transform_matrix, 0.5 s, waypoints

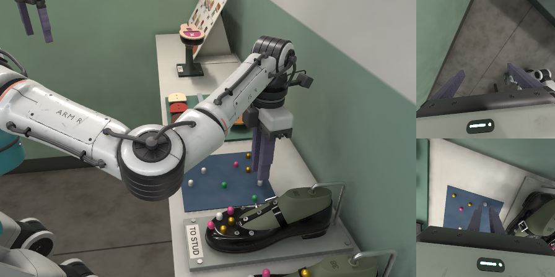R 436 -529 47, -1 0 -100, -53 -85 0, 21. L 484 471 139, 0 0 -100, 0 -100 0, 128. Camera -99 -832 522, 64 54 -55, 64 -76 0
right matrix: 0.845 -0.535 -0.007 0.436 -0.535 -0.845 0.001 -0.529 -0.006 0.002 -1.000 0.047; gripper: 0.021
left matrix: 1.000 0.001 0.001 0.484 0.001 -1.000 0.001 0.471 0.001 -0.001 -1.000 0.139; gripper: 0.128

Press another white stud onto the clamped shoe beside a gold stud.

right matrix: 0.849 -0.528 -0.003 0.441 -0.528 -0.849 0.003 -0.528 -0.004 -0.001 -1.000 0.041
left matrix: 1.000 0.002 0.001 0.484 0.002 -1.000 0.000 0.471 0.001 0.000 -1.000 0.139
